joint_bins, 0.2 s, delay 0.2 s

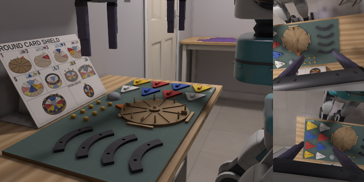R joints 114 48 -94 113 -70 97 -113, 394 -197 286, 0 0 -100, 2 100 0, 128. L joints 101 51 -85 98 -81 102 -130, 465 265 265, 0 0 -100, -3 100 0, 128. Torso joints 308. Base. Camera 66 874 359, 42 -86 -29, -90 -43 -2

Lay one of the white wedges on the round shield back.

123 121 123 117 122 123 160 112 126 135 127 137 127 126 169 163 128 128 128 128
